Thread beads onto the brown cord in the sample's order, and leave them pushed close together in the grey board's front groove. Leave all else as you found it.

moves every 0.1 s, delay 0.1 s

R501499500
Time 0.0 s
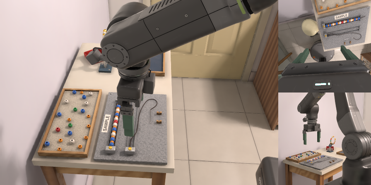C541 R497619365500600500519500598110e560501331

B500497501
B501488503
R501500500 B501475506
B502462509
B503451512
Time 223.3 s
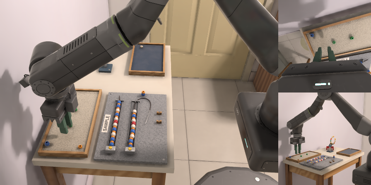C541 R446649380500600501519499598020e522534375

R476507483500490501500
R485510492500495501500
R491512498
R496508501
hold
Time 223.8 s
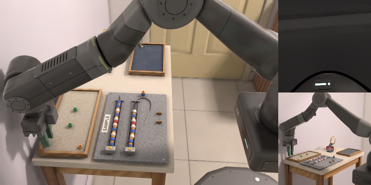C541 R435654374500600500506500600020e514546370

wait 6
R501499501
hold
hold
hold
R500503500
R500507501
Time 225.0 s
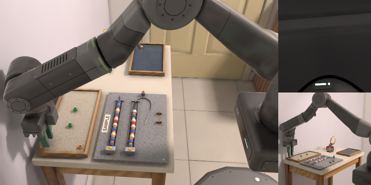C541 R435654374500600500506500600020e514546370

R501509501
R501508501
hold
hold
R501499500500499500490
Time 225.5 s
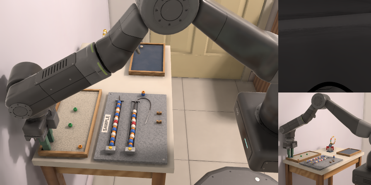C541 R435658374500600500506500600020e513549370

hold
R501499500500500500500
hold
hold
hold
hold
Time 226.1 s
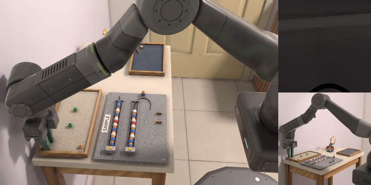C541 R435658374500600500505500600020e513549370

hold
hold
R501499501500500500496
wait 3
R502489501
R506479504
R520480515
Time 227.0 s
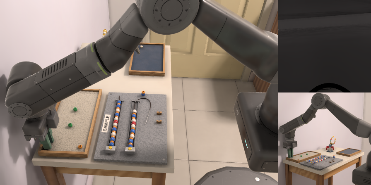C541 R435657374500600500505500600013e513548370

R534488526
R542493533
R543496534
R544499534500500500500
R544499533
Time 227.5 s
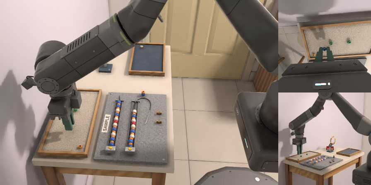C541 R452651387500600500505500600013e523533378

R544498534
R544498534
R544498534
R543498533
R543499533
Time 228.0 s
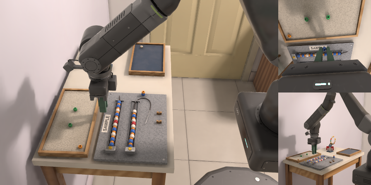C541 R475650405499600500505500600013e533521387

R543499533
R544498534
R543498533
R536500527
R526503519
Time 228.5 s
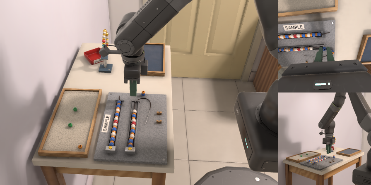C541 R498650423499600500505500600013e543514398

R515507511
R507509504
R502506501
hold
hold
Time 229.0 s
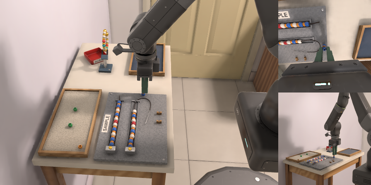C541 R505653428500600500505500600013e543514402

hold
R501500499
hold
R501501499
R500502499500500500510
R500502499500500500507
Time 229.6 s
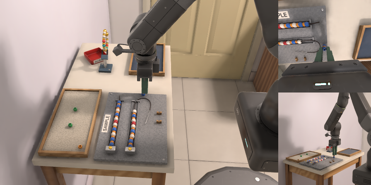C541 R506654428500600500505500600013e543514402

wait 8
R501499499
hold
hold
hold
R501489499
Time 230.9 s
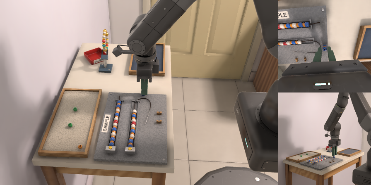C541 R505654428500600500505500600020e543515402

R500479497500501500500
R490478486500505500500
R479485472500510500496
R470494462500513500500
R467499458500514500500
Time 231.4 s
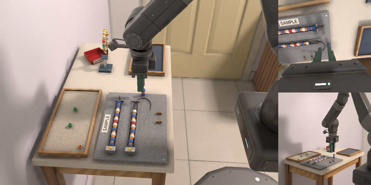C541 R501647422500600500513500599020e546511397

R467502457500515500500
R467503457499515501500
R467503458499515501500
R467503458500515500500
R467502458500515500500
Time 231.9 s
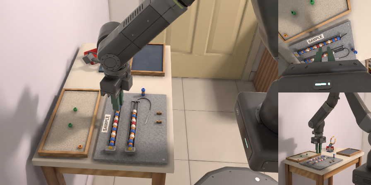C541 R482648400500600500539500592016e538517384

R467502457499515501500
R467502458499515501500
R468503460500514500500
R473505468500511500500
R479508479499508501500
